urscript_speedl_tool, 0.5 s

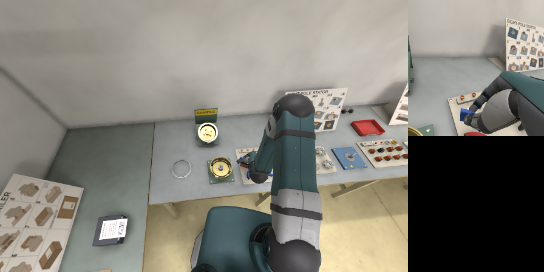R 230 856 439, -34 88 34, 64 -4 77, 0, tips 15 38 124, 16 57 125, 7 44 63. Base. Head 14 55. Camera 1758, 0 82 57, 100 0 0

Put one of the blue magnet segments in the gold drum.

speedl(in_tool([0.131, -0.099, 0.072, 0.19, 0.03, -0.35]), a=5)
rq_move(255)
set_thumb([0.000, 0.000, 0.000])
set_index([0.000, 0.000, 0.000])
set_middle([0.000, 0.000, 0.000])
set_base([0.000, 0.000, 0.000])
set_head([0.00, 0.00])
